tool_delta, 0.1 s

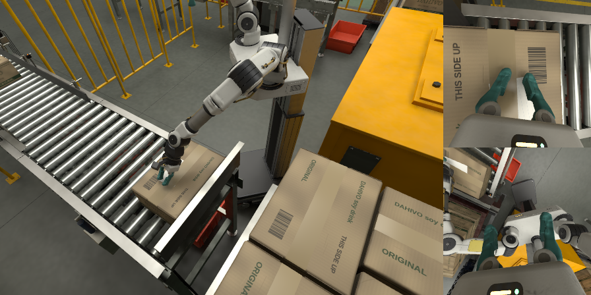R -125 313 936, 0 100 0, -19 0 98, 72. L -269 798 497, -44 81 -38, -66 0 75, 20. Camera 1836, -4 77 63, 100 5 0

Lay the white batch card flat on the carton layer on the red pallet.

R500500500 L501499511500501500500
